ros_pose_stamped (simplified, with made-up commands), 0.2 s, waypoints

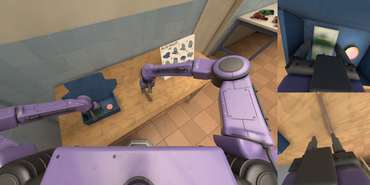R 514 -58 106, 1 0 -100, 28 -96 0, 50. L 388 333 21, 19 9 -98, 44 -90 0, 88. Base. Head 0 57. Camera 120 0 699, 54 0 -84, 0 -100 0
right_pose: {position: {x: 0.5141, y: -0.0577, z: 0.1060}, orientation: {x: -0.990, y: -0.142, z: -0.003, w: 0.001}}
right_gripper: {position: 0.0500}
left_pose: {position: {x: 0.3882, y: 0.3334, z: 0.0210}, orientation: {x: -0.969, y: -0.222, z: -0.101, w: 0.023}}
left_gripper: {position: 0.0881}
base: {forward: 0.0000, left: 0.0000, turn_left: 0.000}
head: {pan: -0.001, tilt: 1.001}

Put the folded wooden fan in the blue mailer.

right_pose: {position: {x: 0.5462, y: -0.0611, z: 0.0797}, orientation: {x: -0.978, y: -0.208, z: 0.000, w: 0.002}}
left_pose: {position: {x: 0.3883, y: 0.3334, z: 0.0423}, orientation: {x: -0.969, y: -0.222, z: -0.101, w: 0.023}}
